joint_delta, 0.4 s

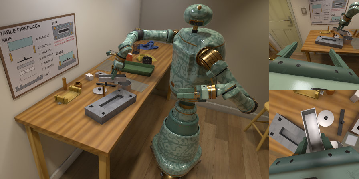R joints 99 11 -96 78 -137 94 45, 592 -28 170, 37 -3 -93, -7 -100 0, 46. L joints -34 38 73 130 -88 74 -74, 327 451 301, 87 -42 -26, -49 -82 -29, 110. Torso joints 340. Base. Camera 731 1169 761, -21 -84 -50, -98 21 6

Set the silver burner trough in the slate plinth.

R502501500505499502502491 L500499501500501501498500 B534487581
